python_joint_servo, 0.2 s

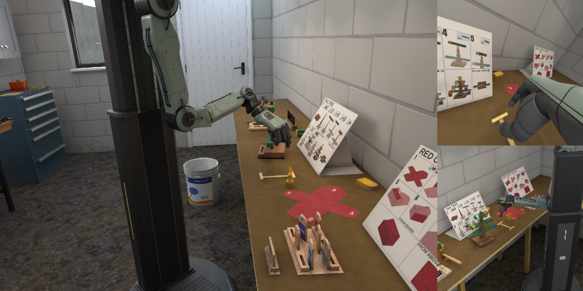R joints -86 2 99 -42 -87 93, 250 457 145, 10 25 -96, 99 -9 8, 25, tips 19 25 149, 19 87 150, 8 52 90, -13 48 80. Torso joints 795. Base. Camera 1063 -640 601, -71 63 -32, 68 73 -6
arm.servo_j([-1.510, 0.028, 1.733, -0.731, -1.520, 1.621])
arm.gripper.move(0.025)
arm.move_thumb(0.019, 0.025, 0.149)
arm.move_index(0.019, 0.087, 0.150)
arm.move_middle(0.008, 0.052, 0.090)
arm.move_ring(-0.013, 0.048, 0.080)
torso.move(0.795)
base.move(0.000, 0.000, 0.000)

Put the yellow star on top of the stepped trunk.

arm.servo_j([-1.513, 0.016, 1.687, -0.770, -1.546, 1.824])
arm.move_index(0.019, 0.086, 0.150)
arm.move_middle(0.007, 0.052, 0.090)
arm.move_ring(-0.013, 0.048, 0.079)
